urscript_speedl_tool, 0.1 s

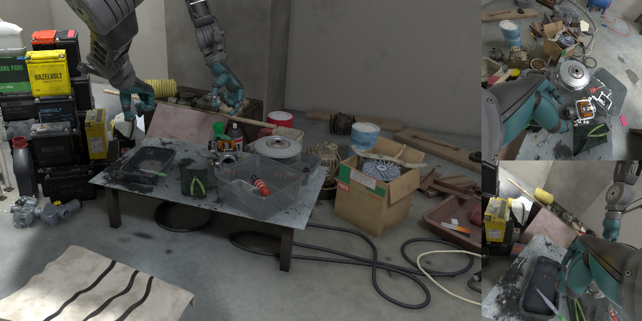R -266 478 1143, 1 100 0, 42 0 91, 5, tips 17 32 106, 18 62 108, 6 43 74, -10 40 66. L -40 478 1246, -25 66 -71, -88 -46 -11, 26, tips 15 -18 124, 15 -75 125, 6 -43 74, -10 -40 66. Base. Camera 639, 1 46 89, 100 -2 0

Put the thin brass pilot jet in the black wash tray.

speedl(in_tool([0.000, 0.000, 0.000, 0.00, 0.00, 0.00]), a=5) # right
rq_move(240) # right
set_thumb([0.000, 0.000, 0.000]) # right
set_index([0.000, 0.000, 0.000]) # right
set_middle([0.000, 0.000, 0.000]) # right
set_ring([0.000, 0.000, 0.000]) # right
speedl(in_tool([-0.007, -0.005, -0.004, 0.00, 0.00, 0.00]), a=5) # left
rq_move(186) # left
set_thumb([0.000, 0.000, 0.000]) # left
set_index([0.000, 0.000, 0.000]) # left
set_middle([0.000, 0.000, 0.000]) # left
set_ring([0.000, 0.000, 0.000]) # left
set_base([0.000, 0.000, 0.00])
